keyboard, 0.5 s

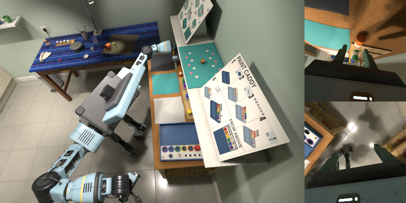R -213 893 35, 0 100 0, -49 0 -87, 110. L 134 1067 1027, 2 74 -68, 100 0 3, 49. Base. Camera 1127, -10 84 53, 99 12 0

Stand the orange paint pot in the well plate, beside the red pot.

L> d4 w12 k2 q2
